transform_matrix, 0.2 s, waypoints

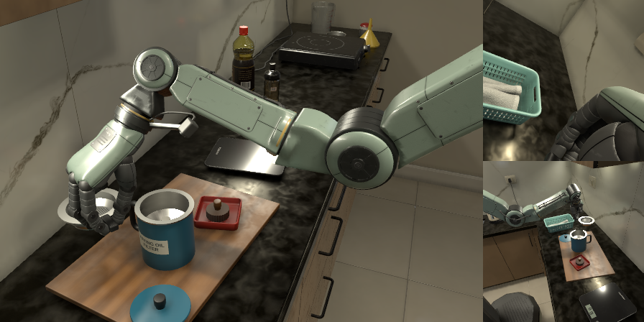R 756 -140 190, 4 1 -100, 77 63 4, 10, tips 20 42 148, 30 71 149, 9 70 150, -14 51 68. Camera 546 482 680, -2 -86 -52, -100 2 0
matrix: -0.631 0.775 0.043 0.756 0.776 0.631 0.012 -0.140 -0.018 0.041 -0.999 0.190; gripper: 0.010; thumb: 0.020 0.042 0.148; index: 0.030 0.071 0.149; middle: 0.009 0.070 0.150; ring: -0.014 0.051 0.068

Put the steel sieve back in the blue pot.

matrix: -0.715 0.697 0.050 0.711 0.698 0.716 0.004 -0.164 -0.033 0.038 -0.999 0.205; gripper: 0.000; thumb: 0.024 0.075 0.134; index: 0.027 0.054 0.143; middle: 0.007 0.053 0.142; ring: -0.013 0.051 0.068
